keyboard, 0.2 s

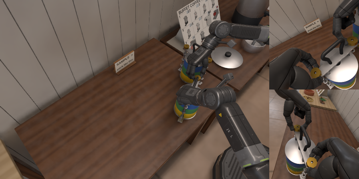R 282 696 578, 12 94 -32, -94 1 -34, 20, tips 15 29 124, 24 66 125, 6 64 125, -10 43 56, -22 42 51. L 218 698 447, 14 98 15, 74 0 -67, 19, tips 20 -30 124, 23 -65 125, 6 -63 124, -10 -43 56, -22 -42 51. Base. Camera 883, -1 81 59, 100 1 0

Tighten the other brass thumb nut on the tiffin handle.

R> x15 L> x15 thumb 0 7 4 index 1 -4 1 middle 0 -2 1
